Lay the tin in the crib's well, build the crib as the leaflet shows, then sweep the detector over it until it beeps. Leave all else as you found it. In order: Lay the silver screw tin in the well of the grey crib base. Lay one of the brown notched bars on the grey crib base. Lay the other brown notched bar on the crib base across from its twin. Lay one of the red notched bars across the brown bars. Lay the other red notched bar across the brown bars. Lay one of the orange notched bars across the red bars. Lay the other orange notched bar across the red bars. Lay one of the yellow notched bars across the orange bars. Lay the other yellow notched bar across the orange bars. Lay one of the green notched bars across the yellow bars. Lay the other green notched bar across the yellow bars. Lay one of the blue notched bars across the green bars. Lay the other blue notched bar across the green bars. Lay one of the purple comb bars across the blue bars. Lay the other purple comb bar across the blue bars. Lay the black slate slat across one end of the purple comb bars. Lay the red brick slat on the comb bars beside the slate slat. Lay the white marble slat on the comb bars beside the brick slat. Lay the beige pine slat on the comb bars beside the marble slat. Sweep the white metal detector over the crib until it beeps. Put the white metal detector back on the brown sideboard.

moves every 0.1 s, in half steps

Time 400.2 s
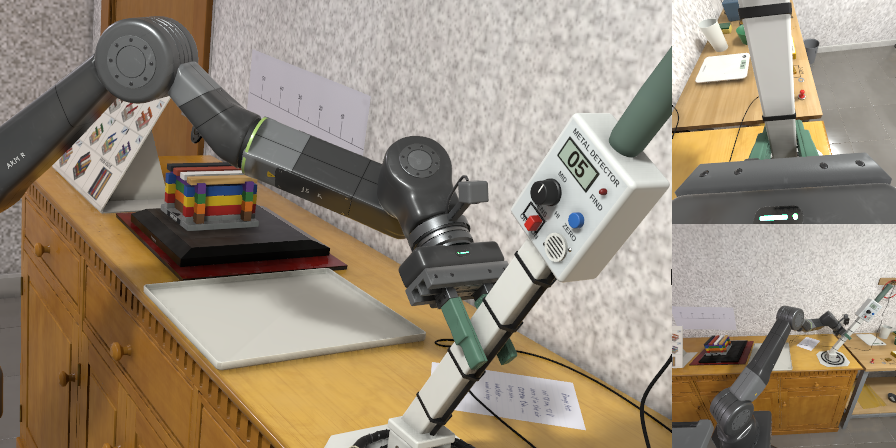C516 R553594466539565434414500450029e447534534

hold
hold
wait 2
R496484502
R497468505
R496436514
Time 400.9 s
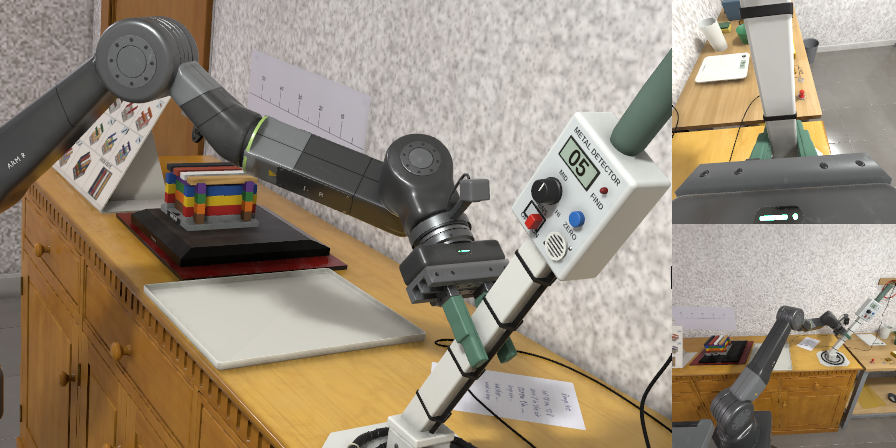C516 R554593467538565434414500450028e447534535

R493410526499498497500
R490396555498494496500
R488398577498490496500
R484412598498486499500
R481428608500484500500
